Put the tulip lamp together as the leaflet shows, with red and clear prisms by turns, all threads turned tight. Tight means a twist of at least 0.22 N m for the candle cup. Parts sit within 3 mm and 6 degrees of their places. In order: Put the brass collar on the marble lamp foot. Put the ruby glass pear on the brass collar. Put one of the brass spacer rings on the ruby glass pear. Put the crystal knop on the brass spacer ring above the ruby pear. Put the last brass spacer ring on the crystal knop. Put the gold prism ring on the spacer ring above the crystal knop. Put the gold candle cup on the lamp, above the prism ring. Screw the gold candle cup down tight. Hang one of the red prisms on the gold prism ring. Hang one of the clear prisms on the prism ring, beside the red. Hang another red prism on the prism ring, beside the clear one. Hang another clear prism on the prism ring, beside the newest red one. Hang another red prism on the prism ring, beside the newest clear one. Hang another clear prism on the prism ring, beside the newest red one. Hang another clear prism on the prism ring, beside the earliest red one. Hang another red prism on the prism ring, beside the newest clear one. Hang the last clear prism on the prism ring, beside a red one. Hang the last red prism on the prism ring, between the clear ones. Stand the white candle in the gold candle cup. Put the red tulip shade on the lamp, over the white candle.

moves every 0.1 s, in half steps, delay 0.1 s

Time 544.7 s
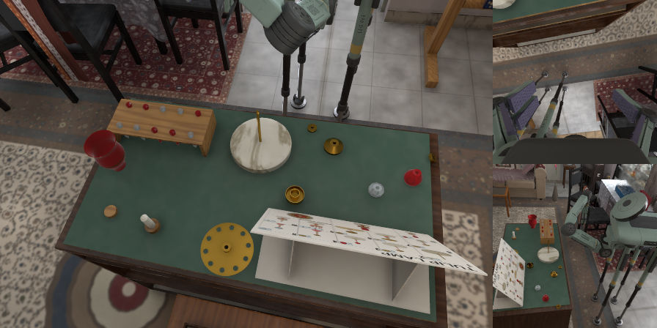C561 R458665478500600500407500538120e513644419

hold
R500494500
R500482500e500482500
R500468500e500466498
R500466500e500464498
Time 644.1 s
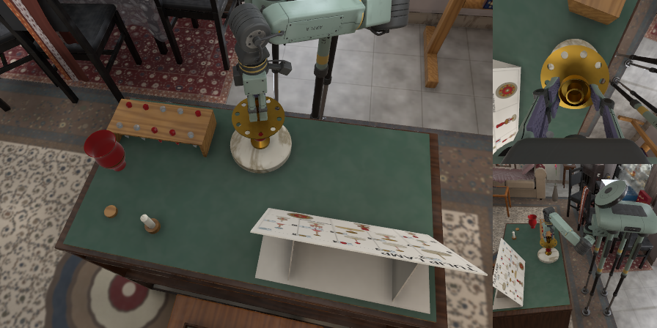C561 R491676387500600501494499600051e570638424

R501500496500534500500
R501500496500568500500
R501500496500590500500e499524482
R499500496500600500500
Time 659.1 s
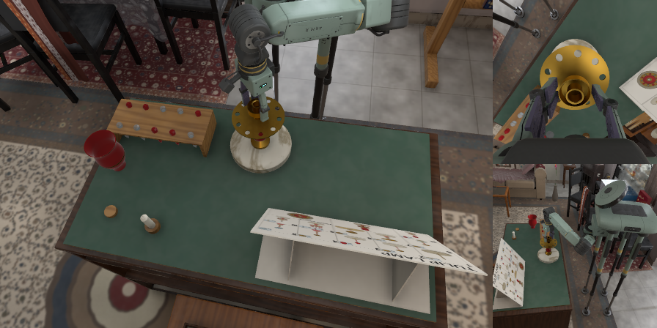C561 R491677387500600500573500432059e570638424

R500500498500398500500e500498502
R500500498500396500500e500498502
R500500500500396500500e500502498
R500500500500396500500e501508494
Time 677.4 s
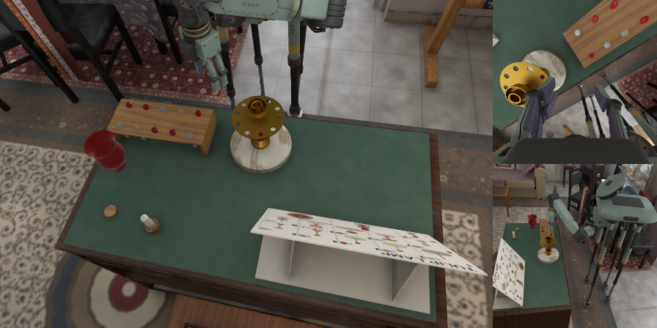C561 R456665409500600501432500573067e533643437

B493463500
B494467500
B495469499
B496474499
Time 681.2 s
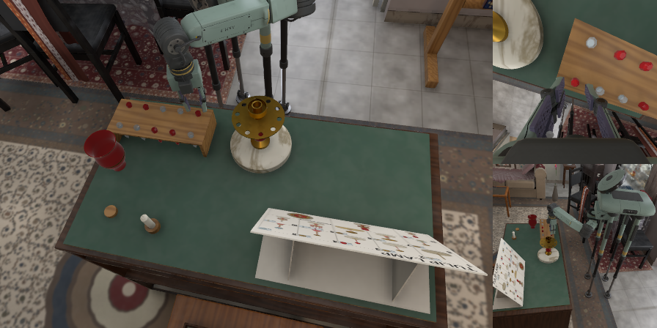C561 R444698408500600500401500486036e521649454

R500526502
R502518500
R500512500
R498508500
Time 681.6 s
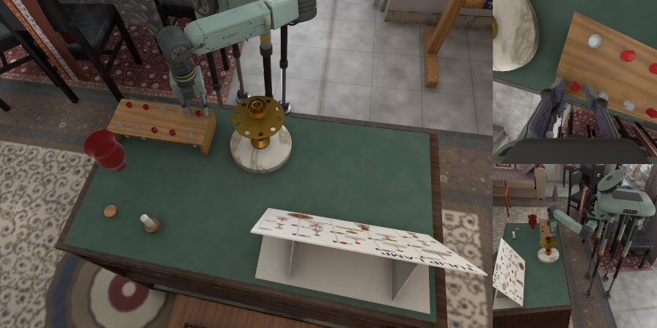C561 R444703408500600500401500486036e522652454

hold
R500500500
R500500500500500500478
hold
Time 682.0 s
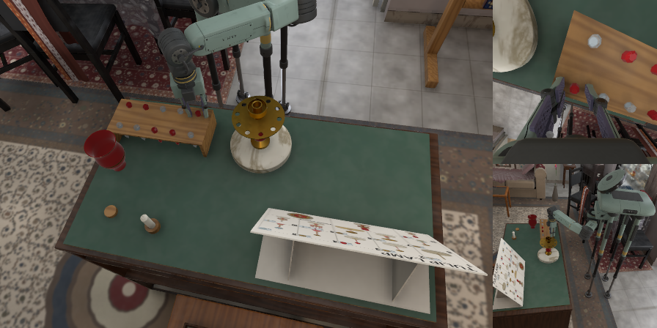C561 R444703408500600500401499486036e522652454

R500500500
hold
hold
hold
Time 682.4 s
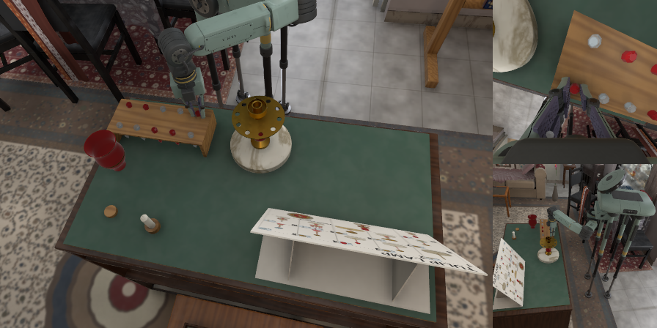C561 R444703408500600500401500486017e522652454

hold
hold
R500480500e495482503
R500456500
R500428500
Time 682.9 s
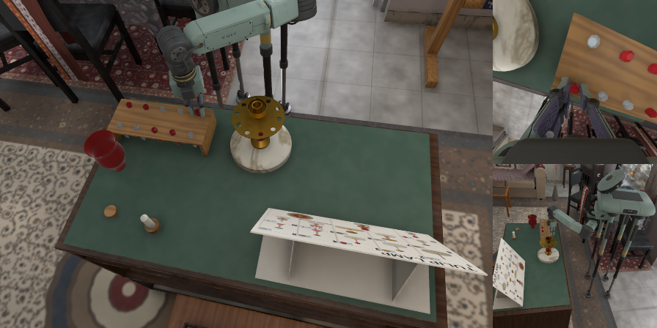C561 R444699408500600500401500486016e521649455

R502408498500498500500
R505398497500486500500
R512400490500474500500
R528412476500466500500e486478500
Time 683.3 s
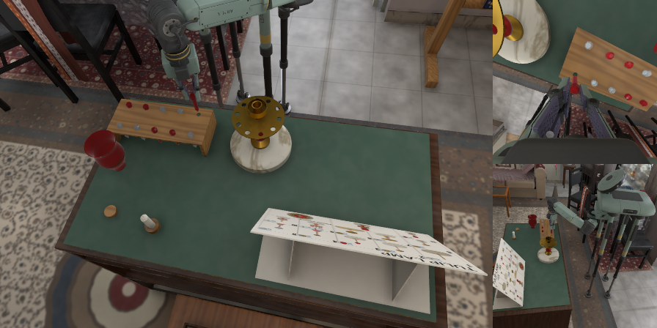C561 R446677407499600499403499476016e518639457

R544436462502462498500e492494497
R558456450502462498500
R562472446500462500500e500498500
R565478445498460500500e500502498
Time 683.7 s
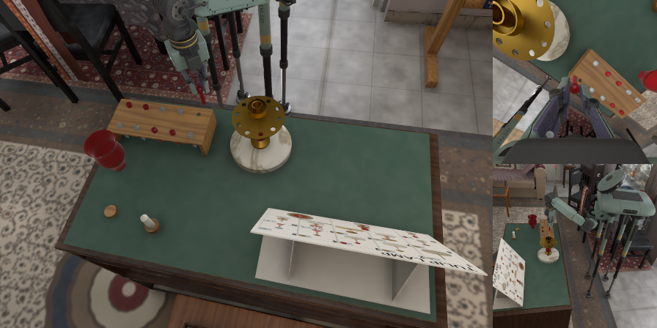C561 R457666398499600500414499450016e517638456

R565482445498460498500
R564482447500462498500
R567480445498462498500e490498488
R567482443498464500500
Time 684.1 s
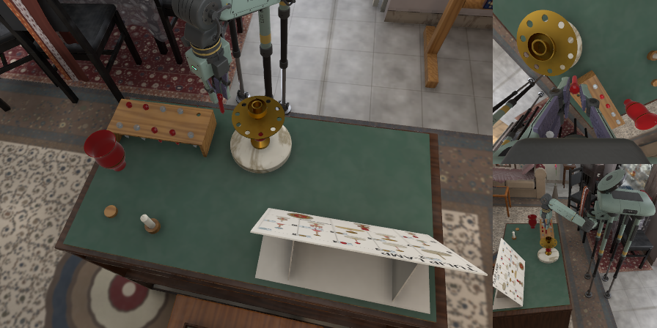C561 R471661386500600500432500427016e515637455

R562488446500468500500e483490491
R551502457498474498500e487490494
R537516467498480498500e496500497
R521524481498486498500e504508499
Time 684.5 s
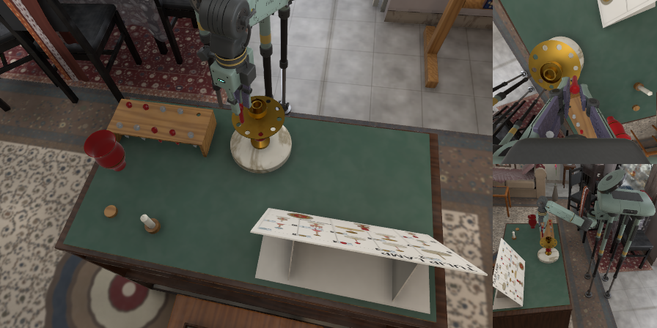C561 R483661376499600500449500414016e513636453

R507522493
R502514500
hold
hold
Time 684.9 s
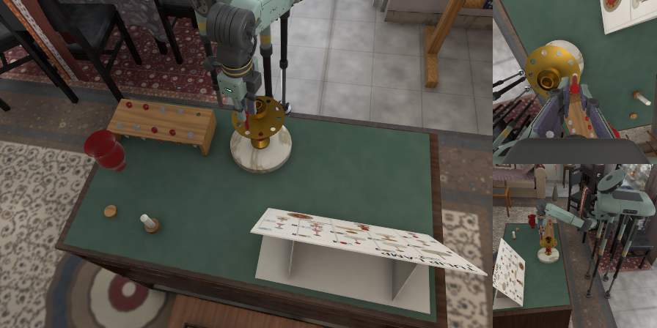C561 R484664375500600500451500413016e514638453

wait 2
R498508498
R498518498502500502500
R498526498
R500532500
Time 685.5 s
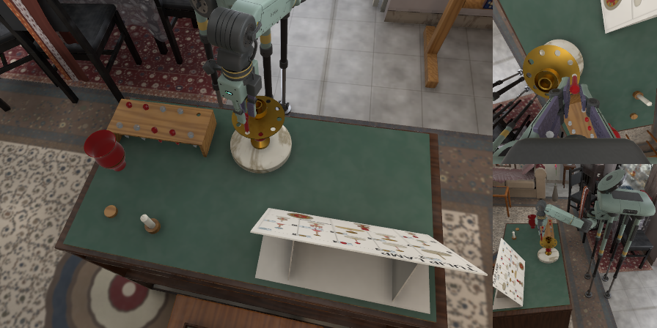C561 R483669375499600500451500413016e515640453

R500542502
R500550500
R500548500
R500540500
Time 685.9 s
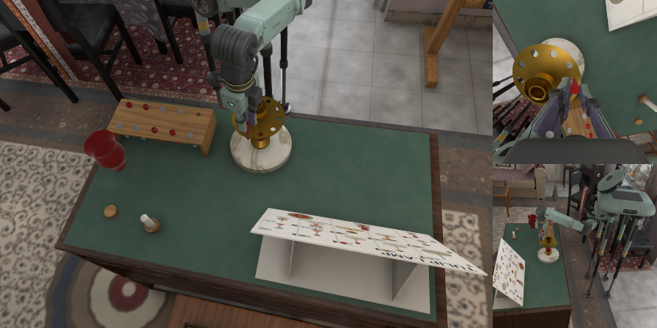C561 R483679375499600500451500413016e518644454

R500526500
R500518500
hold
hold
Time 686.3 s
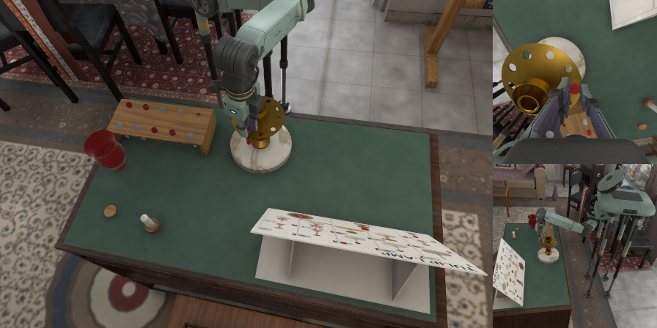C561 R483682375499600500451500413016e519646454

hold
R500500500500500500507
hold
hold
hold
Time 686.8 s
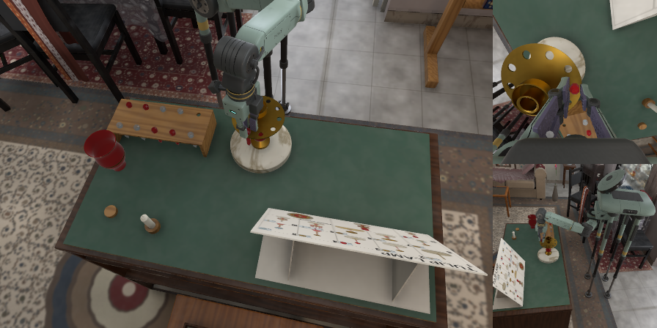C561 R483682375499600500451500413024e519646454

hold
hold
R500484500
R500464500500500500512
R496450501
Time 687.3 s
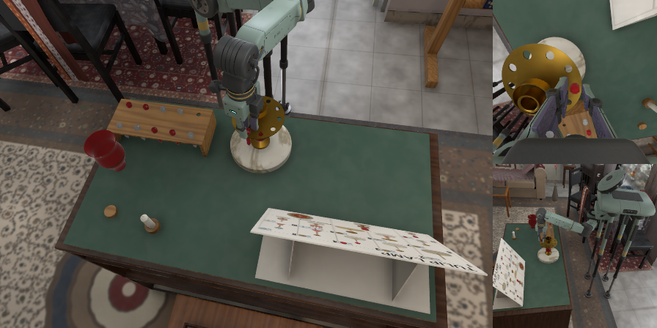C561 R484680375499600500451500413024e518645454

R492446503500498500500
R475462508500496500500
R456488514500496498500
R437512519500494498500
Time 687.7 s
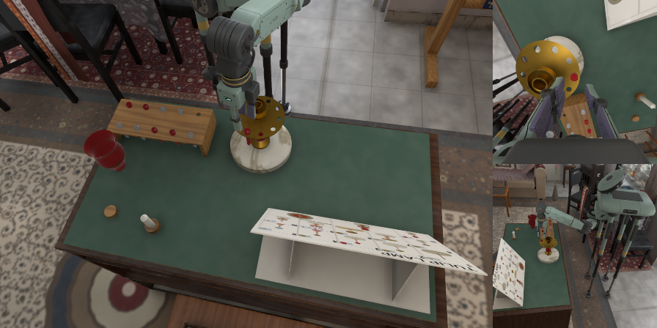C561 R479671376499600500453500412036e515640453

R422528525500492500500
R415536528500492502500
R413538528500490502500
R415538528500490500500
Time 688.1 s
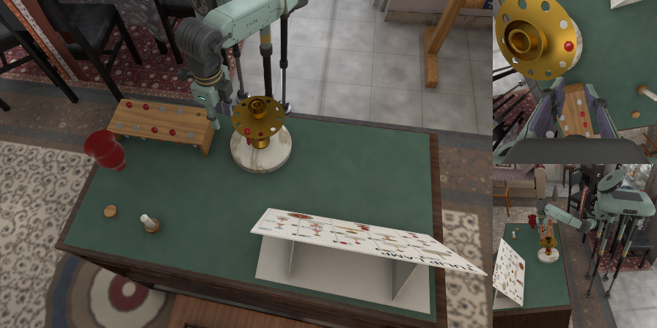C561 R462677382500600500458500409036e514641451

R415538528500492500500e480496483
R426542524500492502500
R438546521502492502500
R458548514
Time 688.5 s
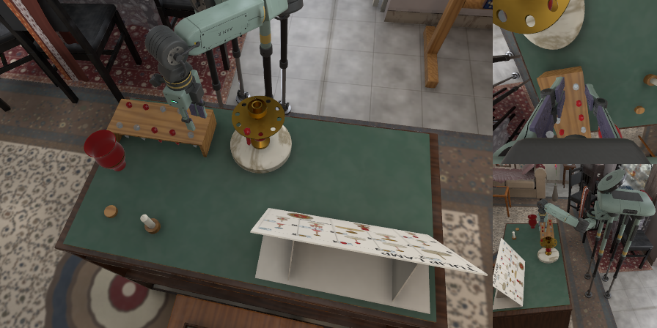C561 R444686387500600500464500407036e510642447

R479544507500498500500
R492534503500498500500
R498522500500498502500
R500512500
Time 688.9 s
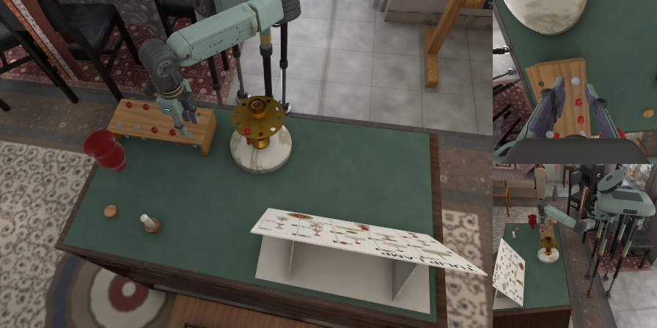C561 R440695389500600500466500406036e510645445

hold
hold
hold
hold
R500512498
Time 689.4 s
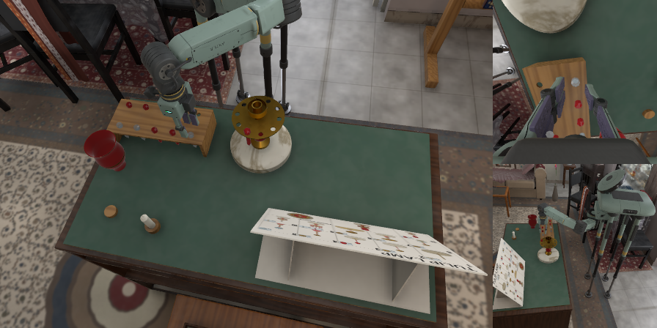C561 R440696389499600500467500406036e510645445

R498524498
R498530500500500498500
R500528500
R500520500
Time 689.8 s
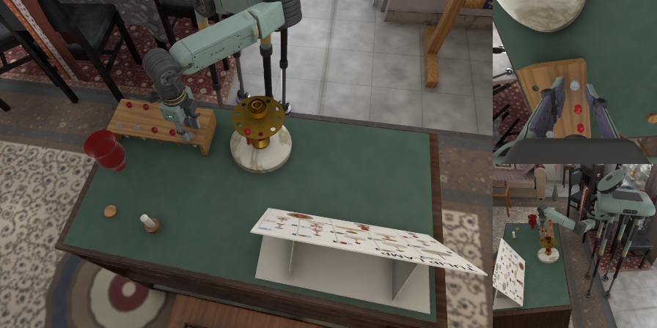C561 R440702389500600500467500406036e510647444

R500514500
hold
hold
R500500500500500500478
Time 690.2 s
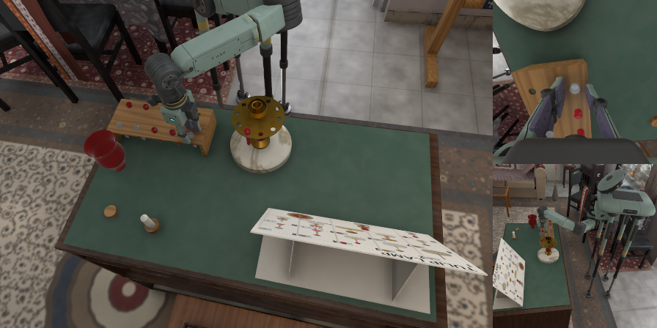C561 R440703389500600500467500406036e511648444

hold
hold
hold
hold
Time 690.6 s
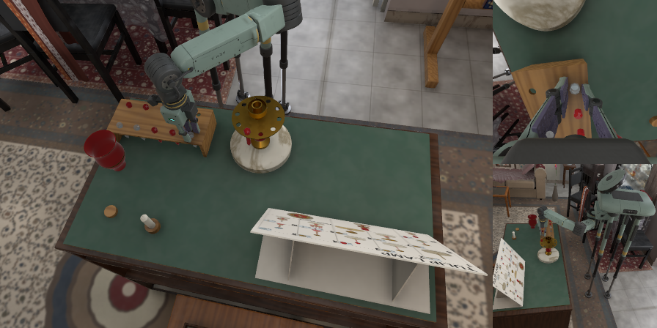C561 R440703389500600500467500406017e511648444

hold
hold
hold
R500480500
R500456500
